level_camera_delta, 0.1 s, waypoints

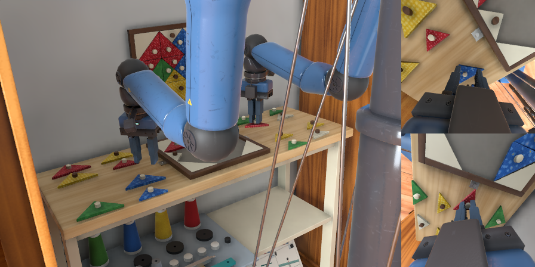R 149 432 1195, 0 100 0, -88 0 48, 12. L -166 433 943, 2 100 7, 96 0 -27, 36. Base. Camera 490, -2 37 93, 100 6 0

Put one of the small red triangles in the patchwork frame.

R470490485500537500488 L483498473500484500500 B500500500
